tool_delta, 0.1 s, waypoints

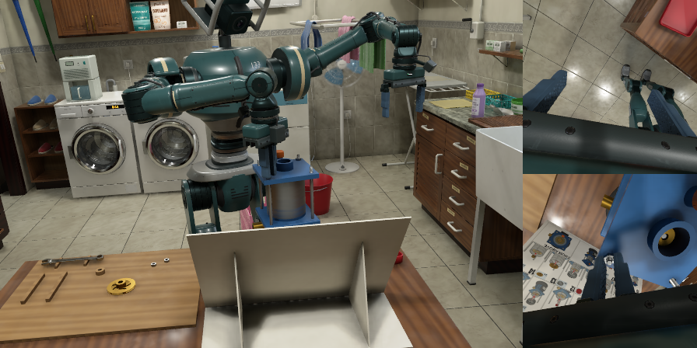R -4 355 1043, 2 100 0, 65 -1 76, 12. L 396 296 1353, 0 100 0, -92 0 -39, 110. Base. Camera 1463, -2 33 95, 100 6 0

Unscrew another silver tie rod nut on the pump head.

R502497500500502426488 L499501499500500500500 B500500500
